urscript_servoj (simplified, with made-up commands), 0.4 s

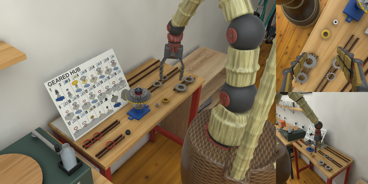R joints 45 10 26 107 3 38 27, 377 -331 131, 0 4 -100, 96 28 1, 86. Torso joints 213. Base. Camera 55 821 919, 33 -73 -60, -91 -41 -1
servoj([0.7830, 0.1801, 0.4605, 1.8691, 0.0518, 0.6607, 0.4644])
rq_move(88)
set_torso([0.213])
set_base([0.000, 0.000, 0.0000])

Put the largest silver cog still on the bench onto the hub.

servoj([0.9200, 0.2821, 0.4936, 1.7973, 0.0031, 0.5679, 0.6227])
